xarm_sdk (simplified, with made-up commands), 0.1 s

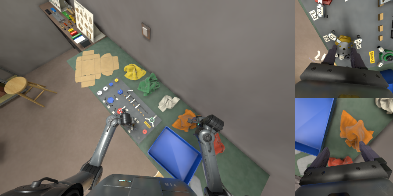R 299 -330 204, 0 0 -100, 100 0 0, 94. L 309 154 71, 0 0 -100, 30 -95 0, 45. Base. Camera 216 4 928, 36 2 -93, 7 -100 0
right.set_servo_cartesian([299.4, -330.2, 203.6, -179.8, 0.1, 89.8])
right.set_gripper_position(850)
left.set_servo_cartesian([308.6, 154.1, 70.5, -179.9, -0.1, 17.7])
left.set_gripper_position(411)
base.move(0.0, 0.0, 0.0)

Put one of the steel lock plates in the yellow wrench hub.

right.set_servo_cartesian([299.5, -330.1, 203.4, -179.8, 0.0, 89.8])
left.set_servo_cartesian([308.5, 154.2, 68.5, -180.1, -0.2, 17.7])
left.set_gripper_position(321)
